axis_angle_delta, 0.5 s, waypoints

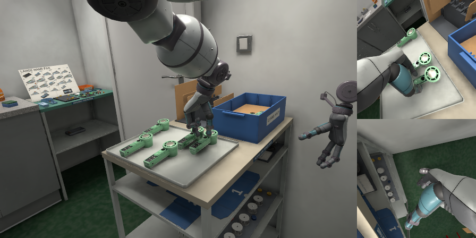R 302 -120 789, 39 72 -58, -41 -42 -81, 119, tips 21 -14 152, 30 130 154, 6 130 155. L 561 228 894, -24 -6 -97, -93 -28 24, 17, tips 21 -32 153, 23 -85 155, 8 -55 93. Base. Camera -59 763 1237, 78 -53 -33, -58 -81 -7

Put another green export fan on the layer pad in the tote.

right position: 0.0 0.0 0.0; thumb: 0.0 0.0 0.0; index: 0.0 0.0 0.0; middle: 0.0 0.0 0.0
left position: 0.2 0.1 -3.5; gripper: 1.7; thumb: 0.0 -0.1 0.0; index: 0.0 0.0 0.0; middle: 0.0 0.0 0.0
base: 0.0 0.0 0.0
